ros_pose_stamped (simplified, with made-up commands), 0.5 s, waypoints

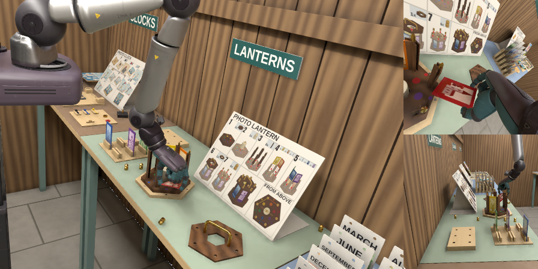R 411 -143 96, 0 0 -100, 75 -66 0, 36, tips 15 13 124, 15 82 125, 6 45 64, -10 42 58, -22 41 52. Base. Camera -32 -948 646, 51 78 -37, 86 -48 16
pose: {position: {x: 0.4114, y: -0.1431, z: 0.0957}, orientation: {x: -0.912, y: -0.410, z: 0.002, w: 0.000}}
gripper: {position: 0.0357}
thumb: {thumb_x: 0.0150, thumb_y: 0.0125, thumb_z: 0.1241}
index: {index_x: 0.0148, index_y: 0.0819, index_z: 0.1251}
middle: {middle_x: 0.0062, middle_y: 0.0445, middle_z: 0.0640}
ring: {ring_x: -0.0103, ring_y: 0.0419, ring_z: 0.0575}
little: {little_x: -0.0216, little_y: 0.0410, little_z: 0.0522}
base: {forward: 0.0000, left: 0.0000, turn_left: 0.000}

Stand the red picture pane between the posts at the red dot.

pose: {position: {x: 0.4147, y: -0.1392, z: 0.1244}, orientation: {x: -0.912, y: -0.411, z: 0.001, w: 0.000}}
gripper: {position: 0.0205}
thumb: {thumb_x: 0.0149, thumb_y: 0.0190, thumb_z: 0.1235}
index: {index_x: 0.0153, index_y: 0.0755, index_z: 0.1247}
middle: {middle_x: 0.0062, middle_y: 0.0445, middle_z: 0.0639}
ring: {ring_x: -0.0104, ring_y: 0.0421, ring_z: 0.0573}
little: {little_x: -0.0212, little_y: 0.0410, little_z: 0.0521}
base: {forward: 0.0000, left: -0.0001, turn_left: 0.000}
